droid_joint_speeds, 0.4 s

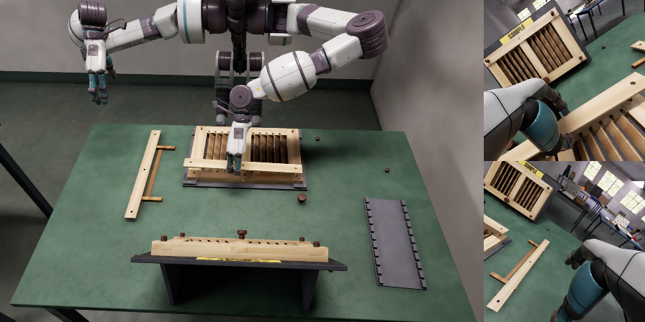R joints 32 70 37 134 77 -100 30, 501 -458 280, 0 0 -100, 100 0 0, 119, tips 21 -14 152, 30 130 154, 6 130 155. L joints 144 32 -121 121 54 -65 101, 696 20 92, 3 -1 -100, -100 1 -3, 35, tips 21 -31 153, 33 -86 154, 8 -86 154. Torso joints 376. Base. Camera 1493 80 1055, -64 -3 -76, -4 100 0

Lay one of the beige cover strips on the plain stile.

[0.00, 0.01, 0.00, 0.00, 0.00, 0.00, 0.01, 0.00, 0.000, 0.000, 0.000, 0.000, 0.000, 0.000, 0.000, 0.000, 0.000, -0.04, 0.01, -0.04, 0.00, -0.08, 0.03, 0.04, 0.83, 0.000, 0.000, 0.000, 0.000, 0.000, 0.000, 0.000, 0.000, 0.000, -0.001, 0.000, 0.000, 0.000]
